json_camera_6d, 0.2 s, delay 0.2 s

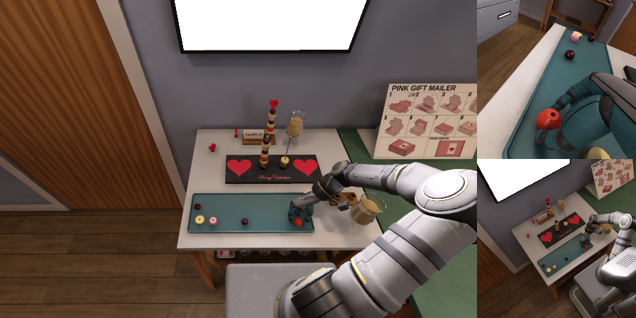R 198 206 714, -6 90 42, -99 -12 10, 15, tips 13 20 105, 13 59 106, 5 37 62. Base. Head -1 50. Camera 695, 0 -65 -76
{"arm": {"position": [0.198, 0.206, 0.714], "rotation": [-0.143, 0.410, -0.901, -0.988, -0.116, 0.104], "gripper": 0.015, "thumb": [0.013, 0.020, 0.105], "index": [0.013, 0.059, 0.106], "middle": [0.005, 0.037, 0.062]}, "base": [0.000, 0.000, 0.000], "head": [-0.012, 0.865]}

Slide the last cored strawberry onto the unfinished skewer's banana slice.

{"arm": {"position": [0.198, 0.206, 0.714], "rotation": [-0.143, 0.410, -0.901, -0.988, -0.116, 0.104], "gripper": 0.000, "thumb": [0.013, 0.028, 0.103], "index": [0.013, 0.052, 0.104], "middle": [0.005, 0.037, 0.059]}, "base": [0.000, 0.000, -0.001], "head": [-0.013, 0.865]}
